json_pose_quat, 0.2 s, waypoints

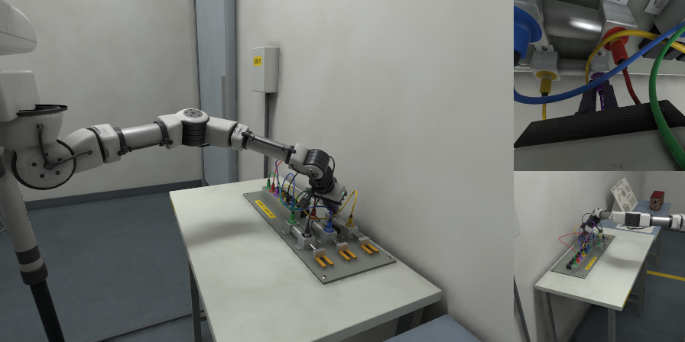R 988 -15 918, 53 25 -81, -43 91 0, 12. Base. Camera 431 -699 1335, 37 87 -33, 92 -38 1
{"arm": {"position": [0.988, -0.015, 0.918], "rotation": [0.304, -0.206, 0.928, 0.069], "gripper": 0.012}, "base": [0.000, 0.000, 0.000]}

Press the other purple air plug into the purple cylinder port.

{"arm": {"position": [0.988, -0.015, 0.906], "rotation": [0.297, -0.206, 0.930, 0.068], "gripper": 0.000}}
